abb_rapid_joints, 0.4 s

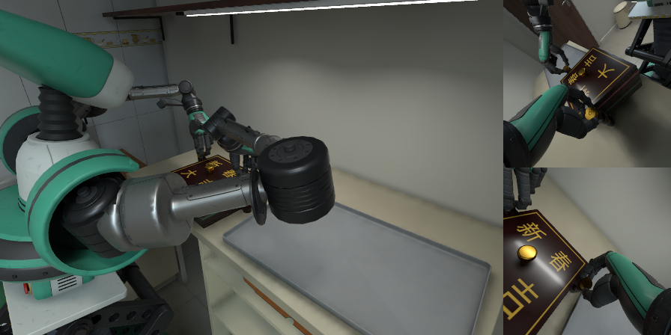R joints 121 50 -101 129 68 -72 72, 464 -77 120, 0 0 -100, 98 21 0, 16, tips 7 32 123, 25 60 124, 6 67 124, -10 43 56, -22 42 51. L joints 114 57 -99 97 131 -74 -67, 481 163 120, 1 -2 -100, 21 98 -1, 16, tips 22 -32 124, 26 -66 126, 5 -59 124, -10 -43 56, -22 -42 50. Torso joints 191. Base. Camera -16 -643 529, 60 66 -46, 73 -68 -3
T_ROB_R: MoveAbsJ [121.3,50.3,-100.6,128.8,68.4,-71.7,71.8], vmax, fine, tool0;
T_ROB_R: g_MoveTo 16.1;
T_ROB_R: Set_thumb [7.1,32.1,122.7];
T_ROB_R: Set_index [25.0,59.7,124.5];
T_ROB_R: Set_middle [5.7,66.8,124.5];
T_ROB_R: Set_ring [-10.1,43.1,56.1];
T_ROB_R: Set_little [-21.7,42.0,51.0];
T_ROB_L: MoveAbsJ [114.2,57.1,-98.7,97.3,131.2,-74.1,-67.1], vmax, fine, tool0;
T_ROB_L: g_MoveTo 16.0;
T_ROB_L: Set_thumb [22.2,-31.6,123.8];
T_ROB_L: Set_index [25.8,-66.1,126.1];
T_ROB_L: Set_middle [5.0,-59.1,124.0];
T_ROB_L: Set_ring [-10.3,-43.4,55.7];
T_ROB_L: Set_little [-22.0,-42.2,50.4];
Set_torso [191.0];
Set_base [0.0,0.0,0.0];

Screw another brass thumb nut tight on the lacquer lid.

T_ROB_R: MoveAbsJ [120.9,51.4,-100.3,128.7,69.1,-70.2,68.5], vmax, fine, tool0;
T_ROB_R: g_MoveTo 2.1;
T_ROB_R: Set_thumb [14.3,41.2,120.8];
T_ROB_R: Set_index [23.8,56.2,123.8];
T_ROB_R: Set_middle [5.4,61.9,123.5];
T_ROB_R: Set_ring [-10.2,43.2,55.8];
T_ROB_R: Set_little [-21.3,42.0,51.2];
T_ROB_L: MoveAbsJ [114.2,57.0,-98.6,97.3,131.2,-74.1,-67.0], vmax, fine, tool0;
T_ROB_L: g_MoveTo 0.9;
T_ROB_L: Set_thumb [16.0,-40.5,121.9];
T_ROB_L: Set_index [25.0,-59.9,125.1];
T_ROB_L: Set_middle [6.0,-58.1,124.1];
T_ROB_L: Set_ring [-10.4,-43.6,55.3];
T_ROB_L: Set_little [-21.5,-41.9,51.0];
Set_base [0.0,-0.1,0.0];
